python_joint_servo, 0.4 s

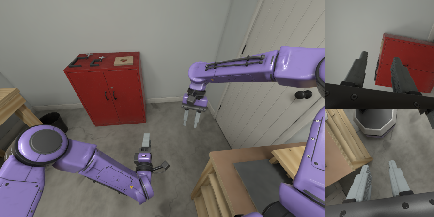R joints 148 30 20 99 3 -90 75, 455 -236 223, -30 18 -94, 50 87 1, 34. L joints 101 -3 41 113 -142 -122 -88, 490 -45 128, 96 -26 2, 2 0 -100, 44. Torso joints 784. Base. Head -15 43. Camera 130 -22 655, 70 -20 -68, -27 -96 0
right.servo_j([2.588, 0.528, 0.351, 1.726, 0.045, -1.566, 1.303])
right.gripper.move(0.034)
left.servo_j([1.761, -0.048, 0.714, 1.981, -2.472, -2.121, -1.542])
left.gripper.move(0.044)
torso.move(0.784)
base.move(0.000, 0.000, 0.000)
head.move(-0.270, 0.750)

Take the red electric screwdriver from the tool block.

right.servo_j([2.587, 0.527, 0.351, 1.724, 0.045, -1.567, 1.303])
left.servo_j([1.761, -0.048, 0.714, 1.980, -2.472, -2.120, -1.542])
base.move(-0.018, 0.000, 0.000)
